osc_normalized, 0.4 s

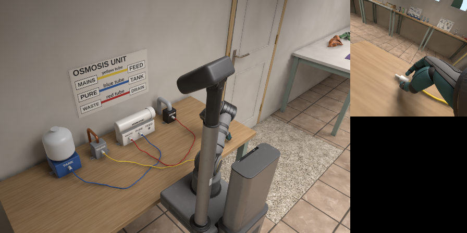R 275 -426 19, 2 -43 -90, -100 -4 0, 11, tips 13 23 104, 13 57 105, 5 37 62. Base. Camera -494 698 1074, 62 -55 -56, -66 -75 2

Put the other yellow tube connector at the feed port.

[-0.004, 0.000, -0.027, 0.005, 0.004, -0.003, 0.80, 0.001, -0.027, 0.001, -0.005, 0.013, 0.002, 0.002, 0.004, 0.009, 0.000, 0.000, 0.000]
